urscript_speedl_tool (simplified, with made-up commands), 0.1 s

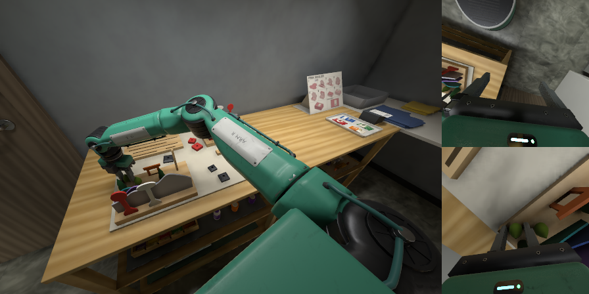R -406 512 415, 0 100 0, 100 0 -9, 37. L -511 312 20, 0 100 0, -82 0 -57, 110. Base. Head -34 39. Camera 567, 0 63 78, 100 0 0

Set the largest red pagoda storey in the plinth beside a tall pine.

right: speedl(in_tool([-0.003, -0.002, -0.029, 0.00, 0.00, 0.00]), a=5)
right: rq_move(159)
left: speedl(in_tool([0.000, 0.000, 0.000, 0.00, 0.00, 0.00]), a=5)
left: rq_move(0)
set_base([0.000, 0.000, 0.00])
set_head([0.00, 0.00])
